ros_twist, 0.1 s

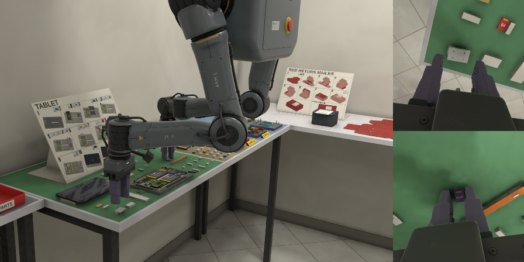R 432 -210 20, -1 0 -100, -47 -88 0, 19. L 262 269 54, 0 0 -100, 17 -98 0, 40. Base. Camera -557 1192 583, 50 -83 -26, -85 -53 3

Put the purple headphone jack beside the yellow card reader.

right_twist: {linear: {x: 0.001, y: 0.000, z: -0.009}, angular: {x: 0.00, y: 0.00, z: 0.00}}
right_gripper: {position: 0.019}
left_twist: {linear: {x: 0.000, y: 0.000, z: 0.000}, angular: {x: 0.00, y: 0.00, z: 0.00}}
left_gripper: {position: 0.040}
cmd_vel: {linear: {x: 0.000, y: 0.000}, angular: {z: 0.00}}
